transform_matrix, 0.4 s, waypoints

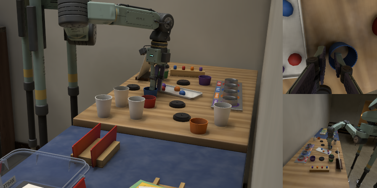R 561 -63 39, -4 -11 -99, -34 -93 12, 16. Base. Camera 917 -1405 445, -28 91 -30, 95 30 3
matrix: 0.940 -0.339 -0.045 0.561 -0.342 -0.933 -0.115 -0.063 -0.003 0.123 -0.992 0.039; gripper: 0.016
base: 0.000 0.000 0.000

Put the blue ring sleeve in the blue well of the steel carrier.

matrix: 0.940 -0.339 -0.045 0.561 -0.342 -0.933 -0.114 -0.063 -0.003 0.123 -0.992 0.039; gripper: 0.000
